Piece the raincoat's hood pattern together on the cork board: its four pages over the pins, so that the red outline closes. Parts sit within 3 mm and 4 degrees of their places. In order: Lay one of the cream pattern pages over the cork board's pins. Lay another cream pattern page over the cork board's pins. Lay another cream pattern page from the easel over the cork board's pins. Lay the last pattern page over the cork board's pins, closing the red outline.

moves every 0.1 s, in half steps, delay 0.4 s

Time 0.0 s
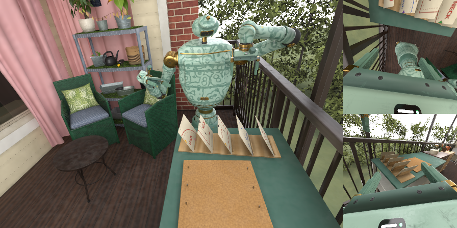C529 R480597525566507425432464436110e464646610 L592581496500600500402500521110e659543518

hold
B501497504
B502490513
B504479526
R496500501 L496498501 B507468540
B510459552
B512451562
B514445570
B515440575
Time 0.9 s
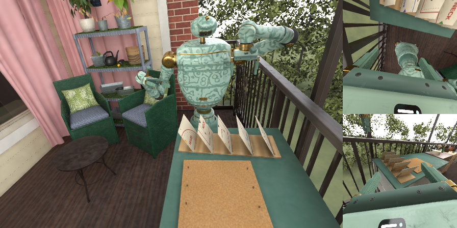C529 R479597521570507429435464433110e460646607 L592582497500600500401500516110e658543522

B516438578
B516438579
B516439578
B515443573
B514448566
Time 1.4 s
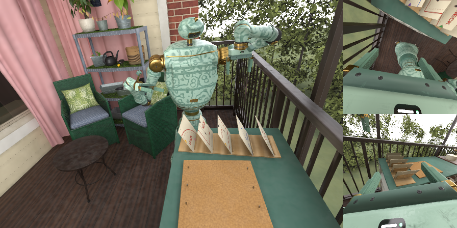C529 R473597502585507447453464419110e435646582 L588581506500600500400500492110e647543544

B511455557
B508463547
B506473534
B504483521
B501493509
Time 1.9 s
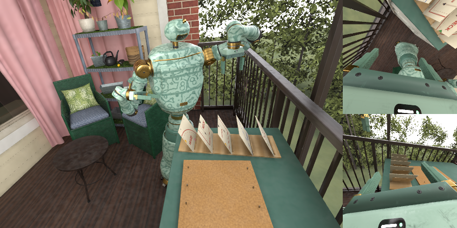C529 R472597478596507473477465409110e412646541 L581581514500600501407500464110e626543569

B498495507
B495491513
B492483523
B489476532
B486469541
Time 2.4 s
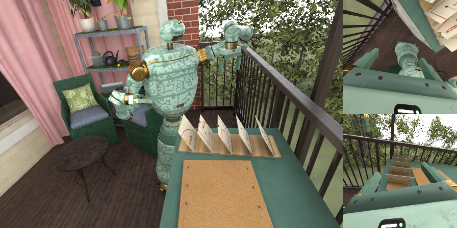C529 R473597472598507480484465408110e409646531 L579581516500600501409500458110e620543574

B484464548
B483460554
B482457558
B481454562
B480452564
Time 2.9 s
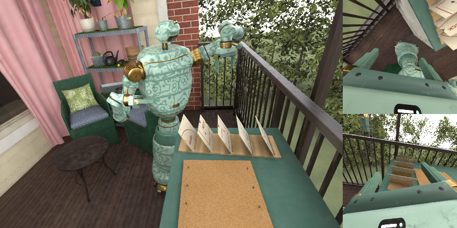C529 R472597471599507491494464407110e403646524 L574581526500600501414500448110e609543586

B480452565
B480453564
B480454562
B481457558
B483460553
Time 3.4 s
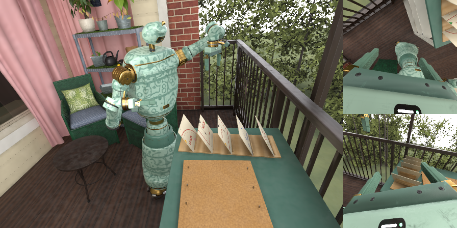C529 R471597468599507513514464408110e393646505 L558581544500600500428500431110e581543610

B485465547
B487470541
B490477532
B492483523
B495490514
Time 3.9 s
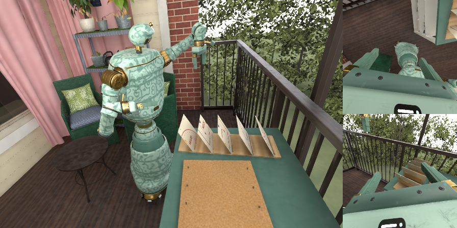C529 R471597465594507534535464413110e386646481 L539581558500600500445500416110e543543629

hold
hold
hold
hold
hold
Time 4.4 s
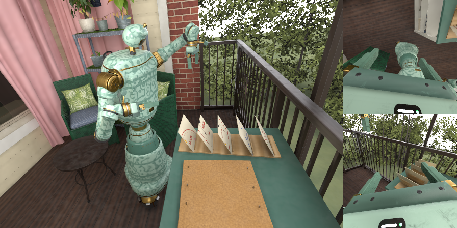C529 R471597464591507542541464416110e385646474 L532581562500600500452500412110e530543633

hold
R504498503502498500500
R507494508505496503500
R514490513511494506500
R521486519517492508500
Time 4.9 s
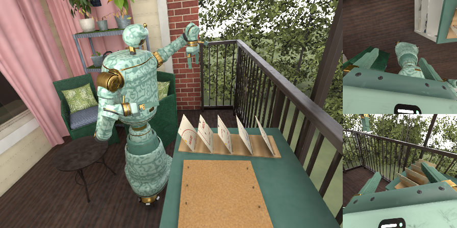C529 R471597464591507541541464416110e385646474 L532581562500600500452500413110e530543633

R528482524522488511500e528492465
R531478529525484517500e532486454
R534476534528484522500e540482447
R537476540531484529500e546478446
R538478545533484536500e547472440
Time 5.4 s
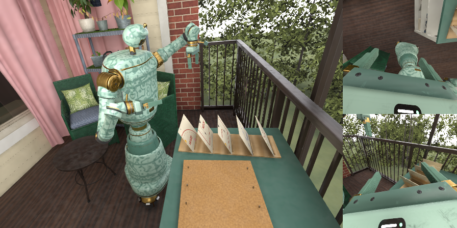C529 R476594468587507548548477415110e390645469 L532581562500600500452500413110e530543633

R537480549534484542500e548462436
R535484548533488548500e548456435
R533490546529494555500e548446435
R532496541528500561500e544438436
R529502537527506565500e540432437
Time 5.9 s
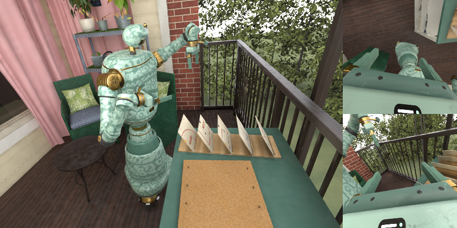C529 R484589477577513562561511421110e399640457 L532581562500600500452500413110e530543633

R525510528524514568500e533426440
R523518515522524570500e526422446
R522522503520532570500e517418450
R519524490518540569500e509416455
R515526477517548565500e502418460
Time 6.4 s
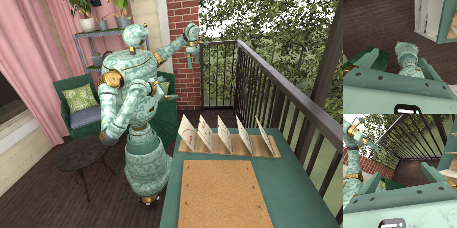C529 R493588489564533569543560432110e411626440 L532581562500600500452500413110e530543633

R513526466518554561500e495422466
R509526457517560555500e489426473
R507522448516562548500e484430478
R504520444516562542500e479438481
R500516443515560536500e478446487
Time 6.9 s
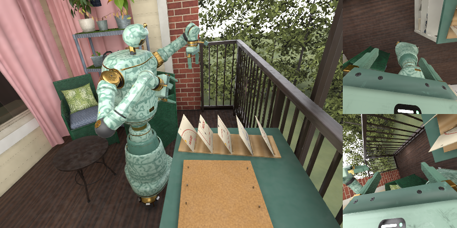C529 R498595487556560557477578442110e415605428 L532581562500600500452500413110e530543633

R497512444514558532500e476452489
R495508448513552525500e479460494
R493508454512546519500e480468496
R494506460511538515500e484474499
R494504468508530512500e486480497
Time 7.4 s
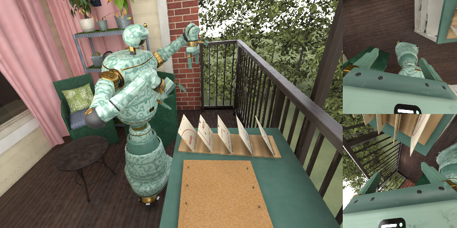C529 R500601473554575537425563480110e411588423 L532581562500600500452500413110e530543633

R496502479505522507500e490486498
R497500487504514503500
R499498496
hold
R500500502
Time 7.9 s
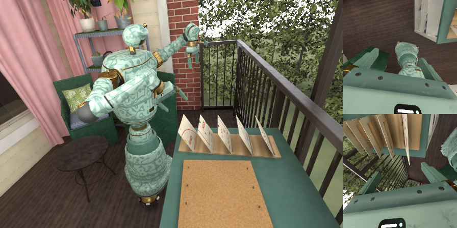C529 R499603462553581525415551515110e406580421 L532581562500600500452500413110e530543633

hold
R498502500500500500478
R496516501
R493532503500498502460
R493548503498498502479
R496556501498500500477
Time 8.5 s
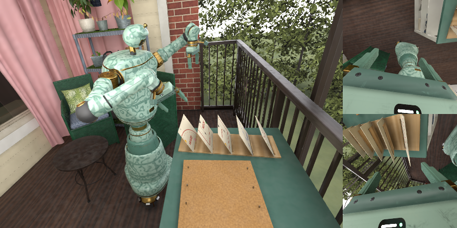C529 R499603461554581523416550519110e405580421 L532581562500600500452500413110e530543633

R496550499500500500500
R496536499
R498520500
R500508502
hold
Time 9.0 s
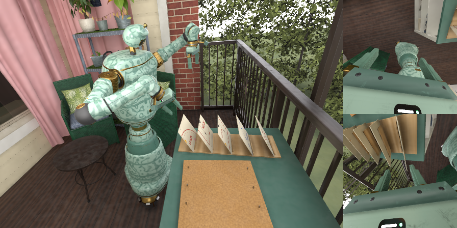C529 R498612462553581523415550518045e403583422 L532581562500600500452500413110e530543633

hold
R500500500
hold
hold
hold
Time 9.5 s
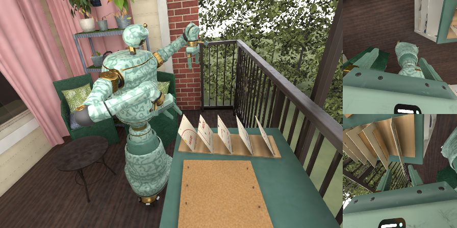C529 R497617462553581524415550518045e402584422 L532581562500600500452500413110e530543633

R503510505
R511524508
R518536512
R522542513
R523548509
R524548501
R523544499
R519534496498500500485
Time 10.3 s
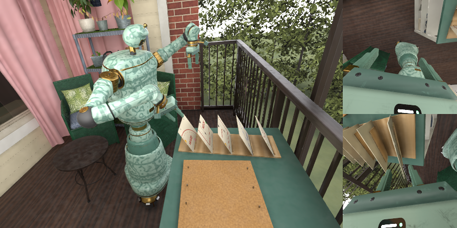C529 R500623464553581524415550518045e404587422 L532581562500600500452500413110e530543633

R513524497
R508514500
R504508499
hold
hold
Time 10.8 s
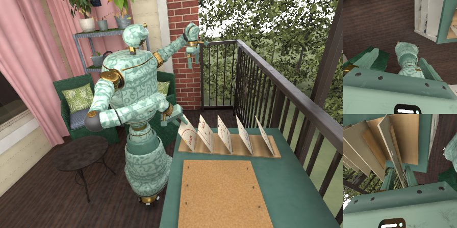C529 R506634464553582523415550518030e409593423 L532581562500600500452500413110e530543633

R498498502500500500470
hold
hold
hold
hold
hold
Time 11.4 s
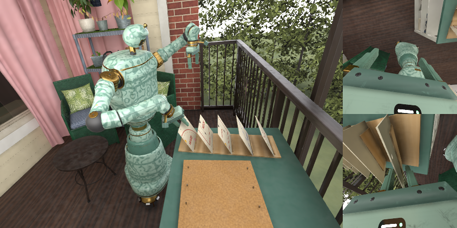C529 R507635464553582523415550517030e410594424 L532581562500600500452500413110e530543633

R494482501
R489462502
R485436503e493466492
R482418507
R480402506
R480396500500500498500
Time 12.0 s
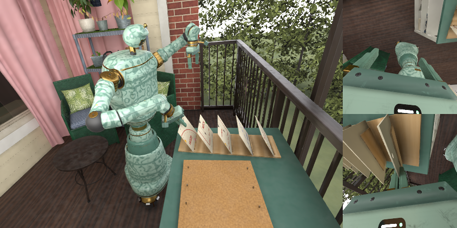C529 R506633464553582523415550518001e409592423 L532581562499600500452500413110e530543633

R484398478501500496500
R494410452500498492500
R506440422499496487500
R519470402497496485500
R525492393497496485500
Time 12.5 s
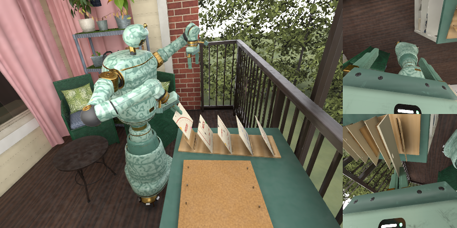C529 R502611464554581523416551518001e407582421 L532581562500600500452500413110e530543633

R525502393497496485500
R524512395497496485500
R524522397495496485500
R525534399495498485500
R524548405497498485500
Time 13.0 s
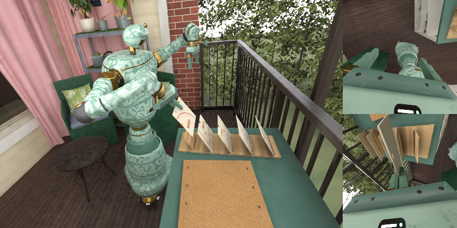C529 R505600444561576524420559514001e403580421 L532581562500600500452500413110e530543633

R521560410499498485500
R519568418497498487500
R518576424496498489500
R518580432498498489500
R512576451
